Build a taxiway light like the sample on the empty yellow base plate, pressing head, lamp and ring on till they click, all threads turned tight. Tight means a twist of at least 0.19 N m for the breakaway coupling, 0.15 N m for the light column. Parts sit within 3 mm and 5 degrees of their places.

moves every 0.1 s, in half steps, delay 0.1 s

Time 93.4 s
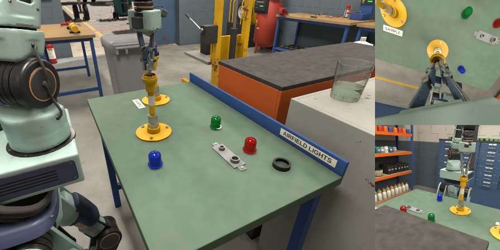C529 R465559473500600500587500451013e421455405

R500508500
R500508500
R500508500
hold
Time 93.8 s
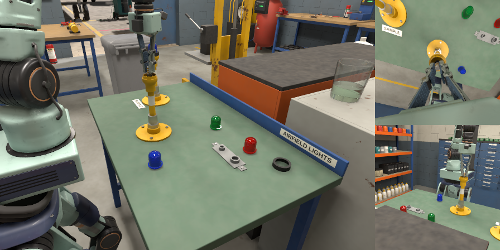C529 R465561473500600500587500451013e421456405

hold
R500508500
R500514500
R500518500
R500522500
R500526500
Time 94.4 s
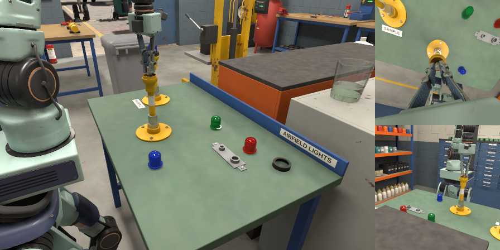C529 R465562473500600501587500451013e421456406

R500528500
hold
hold
R500520500
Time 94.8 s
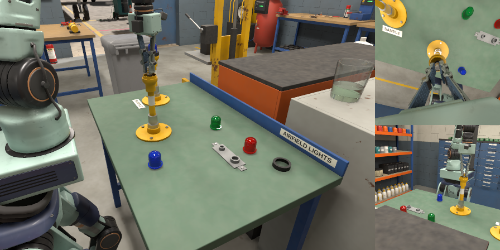C529 R465562473501600501587500451013e421456406

R500512500
R498504499
R498496499
hold
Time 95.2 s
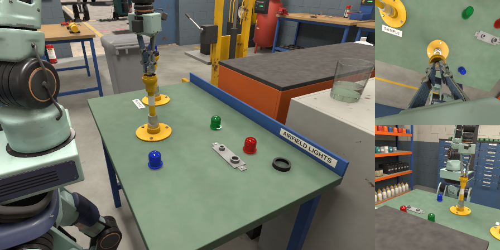C529 R465562473500600501587500451013e421456405

R500494500
hold
hold
R500494500500502500517
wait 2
